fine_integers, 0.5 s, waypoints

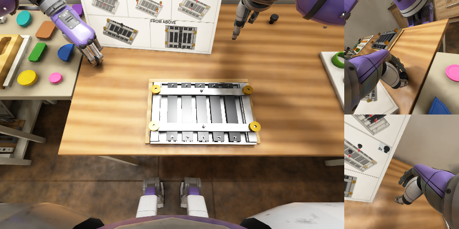R 546 -199 88, -1 0 -100, 91 -41 0, 38, tips 15 20 125, 24 73 125, 6 74 126, -10 40 66. L 486 260 30, 0 0 -100, 59 81 0, 22, tips 15 -27 124, 24 -64 125, 6 -64 125, -10 -40 66. Base. Head 0 69. Camera 131 0 435, 36 0 -93, 0 -100 0
54575,-19899,8806,-26343,-17080,82,3795,1454,2019,12488,2387,7275,12483,644,7352,12552,-985,4031,6601,48574,26013,2982,-9735,-29863,-8,2239,1542,-2668,12449,2400,-6425,12530,600,-6390,12516,-1010,-4040,6597,0,0,0,-11,12004

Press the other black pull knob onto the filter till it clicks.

59796,-26954,8766,-24951,-19129,30,3780,1466,2020,12493,2409,7332,12476,642,7359,12549,-983,4031,6611,48546,26084,4428,-9730,-29852,-7,458,1731,-5198,11545,2178,-5254,12128,601,-5154,11995,-1010,-4040,6297,-2,-1,-1,-11,11999
